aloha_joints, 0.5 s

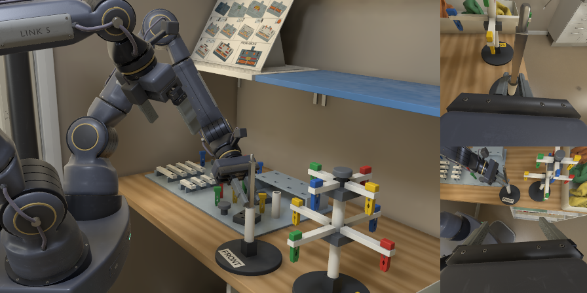R joints -26 -22 2 114 -5 66 -22, 308 -134 405, 38 41 -83, 73 -68 0, 110. L joints -3 30 -14 119 79 40 -143, 471 91 158, 38 -73 -57, -89 -46 0, 21. Torso joints 584. Base. Camera 405 -973 597, -1 96 -28, 100 1 2
[-0.055, 0.526, -0.242, 2.080, 1.385, 0.705, -2.498, 0.19, -0.454, -0.390, 0.029, 1.986, -0.088, 1.157, -0.385, 1.00, 0.584, 0.000, 0.000, 0.000]

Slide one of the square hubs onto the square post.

[0.016, 0.412, -0.340, 2.115, 1.234, 0.729, -2.408, 0.40, -0.454, -0.389, 0.029, 1.985, -0.088, 1.157, -0.385, 1.00, 0.584, 0.000, 0.000, 0.000]
